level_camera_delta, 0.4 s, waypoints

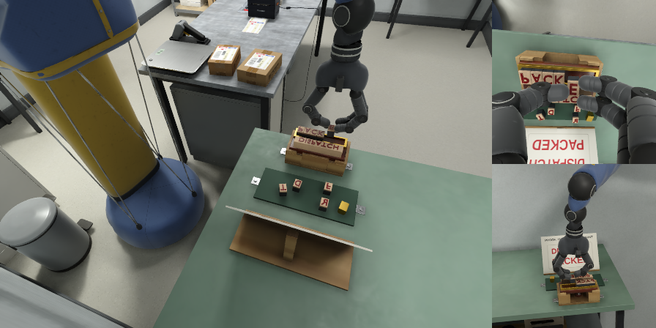R 198 477 517, 1 99 -14, 95 -6 -32, 11, tips 0 -18 159, 15 15 160, -15 15 160. Base. Camera 589, -4 76 64, 100 5 0

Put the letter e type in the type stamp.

R501510500503504506489t500506496i500495498m500495498 B500500500
